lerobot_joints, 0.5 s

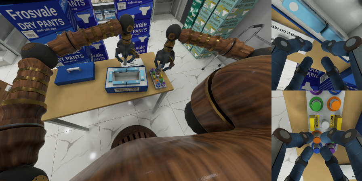R joints 81 85 -90 125 85 -92 9, 523 -417 115, 0 0 -100, 82 58 0, 26, tips 0 -23 179, 23 0 178, 0 23 179, -23 0 179. L joints 4 89 -86 89 78 -97 64, 661 -153 165, 17 8 -98, -93 35 -13, 32, tips 0 26 179, 26 0 178, 0 -26 179, -26 0 179. Torso joints 247. Base. Camera 99 -28 675, 47 -18 -87, -36 -93 0
{"right_j1.pos": 80.5, "right_j2.pos": 85.2, "right_j3.pos": -90.5, "right_j4.pos": 125.2, "right_j5.pos": 85.2, "right_j6.pos": -92.2, "right_j7.pos": 9.3, "right_grip.pos": 13, "right_thumb_x.pos": 0.0, "right_thumb_y.pos": -22.7, "right_thumb_z.pos": 178.7, "right_index_x.pos": 23.1, "right_index_y.pos": 0.2, "right_index_z.pos": 178.4, "right_middle_x.pos": 0.1, "right_middle_y.pos": 22.7, "right_middle_z.pos": 178.9, "right_ring_x.pos": -23.4, "right_ring_y.pos": -0.2, "right_ring_z.pos": 178.5, "left_j1.pos": 4.5, "left_j2.pos": 88.7, "left_j3.pos": -86.0, "left_j4.pos": 89.4, "left_j5.pos": 78.1, "left_j6.pos": -97.3, "left_j7.pos": 63.6, "left_grip.pos": 16, "left_thumb_x.pos": 0.0, "left_thumb_y.pos": 26.1, "left_thumb_z.pos": 178.7, "left_index_x.pos": 25.7, "left_index_y.pos": 0.2, "left_index_z.pos": 178.5, "left_middle_x.pos": 0.0, "left_middle_y.pos": -25.7, "left_middle_z.pos": 178.8, "left_ring_x.pos": -26.2, "left_ring_y.pos": 0.4, "left_ring_z.pos": 178.7, "t1.pos": 247.2, "forward.pos": 0.0, "left.pos": 0.0, "turn_left.pos": 0.0}

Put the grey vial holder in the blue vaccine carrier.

{"right_j1.pos": 80.2, "right_j2.pos": 83.9, "right_j3.pos": -92.5, "right_j4.pos": 128.9, "right_j5.pos": 83.3, "right_j6.pos": -91.8, "right_j7.pos": 12.9, "right_grip.pos": 13, "right_thumb_x.pos": 0.0, "right_thumb_y.pos": -22.4, "right_thumb_z.pos": 178.7, "right_index_x.pos": 23.2, "right_index_y.pos": 0.3, "right_index_z.pos": 178.4, "right_middle_x.pos": 0.1, "right_middle_y.pos": 22.8, "right_middle_z.pos": 178.9, "right_ring_x.pos": -23.8, "right_ring_y.pos": -0.2, "right_ring_z.pos": 178.5, "left_j1.pos": 16.7, "left_j2.pos": 89.5, "left_j3.pos": -83.3, "left_j4.pos": 89.3, "left_j5.pos": 84.4, "left_j6.pos": -97.4, "left_j7.pos": 51.0, "left_grip.pos": 17, "left_thumb_x.pos": 0.0, "left_thumb_y.pos": 26.5, "left_thumb_z.pos": 178.6, "left_index_x.pos": 25.1, "left_index_y.pos": 0.2, "left_index_z.pos": 178.5, "left_middle_x.pos": 0.0, "left_middle_y.pos": -26.3, "left_middle_z.pos": 178.9, "left_ring_x.pos": -25.9, "left_ring_y.pos": 0.4, "left_ring_z.pos": 178.7, "t1.pos": 243.4, "forward.pos": 0.0, "left.pos": 0.0, "turn_left.pos": 0.0}
